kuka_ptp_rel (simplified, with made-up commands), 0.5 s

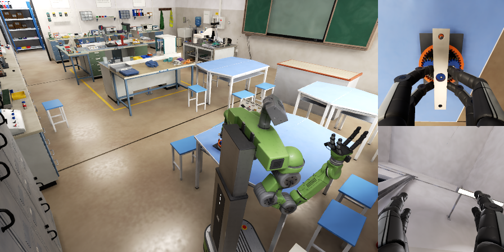R joints 5 -29 73 101 -4 46 -9, 325 -239 693, -9 -8 99, -99 -8 -9, 126, tips 18 -74 147, 18 74 147, -18 74 147, -18 -74 147. L joints 88 -5 74 48 108 161 47, 94 642 120, 0 0 -100, -89 -45 0, 22, tips 19 18 146, 18 -20 146, -18 -19 146, -18 18 146. Torso joints 631. Base. Camera -581 -892 1233, 18 84 -51, 98 -20 0

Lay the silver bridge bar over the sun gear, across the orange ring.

R: PTP_REL {A1 -0.03, A2 -0.03, A3 -0.08, A4 0.02, A5 -0.05, A6 0.10, A7 -0.03}
L: PTP_REL {A1 0.17, A2 -0.55, A3 -2.08, A4 0.34, A5 5.32, A6 -5.72, A7 5.49}
L: GRIP(6.7)
